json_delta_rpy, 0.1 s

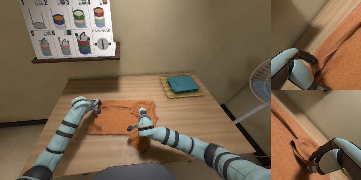R 448 -78 811, 30 -3 -95, 95 -11 30, 7, tips 13 29 105, 19 49 107, 3 48 108. L 516 203 813, 0 -1 -100, -99 11 0, 68, tips 13 -1 104, 18 -82 106, 4 -82 105. Base. Head -5 42. Camera 123 -7 1404, 68 -7 -73, -9 -100 1

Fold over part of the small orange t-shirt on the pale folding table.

{"right": {"position": {"x": -0.9, "y": 0.1, "z": 0.2}, "rotation": {"roll": 0.0, "pitch": 0.6, "yaw": 0.0}, "grip": 1.00, "thumb": {"thumb_x": 0.3, "thumb_y": -2.0, "thumb_z": -0.2}, "index": {"index_x": -0.7, "index_y": 2.7, "index_z": -1.5}, "middle": {"middle_x": 0.5, "middle_y": -1.0, "middle_z": 0.6}}, "left": {"position": {"x": 1.2, "y": 0.3, "z": 1.0}, "grip": 0.70, "thumb": {"thumb_x": 0.0, "thumb_y": -5.3, "thumb_z": 0.3}, "index": {"index_x": 0.0, "index_y": 1.5, "index_z": 0.3}, "middle": {"middle_x": 0.0, "middle_y": -3.7, "middle_z": 0.0}}}
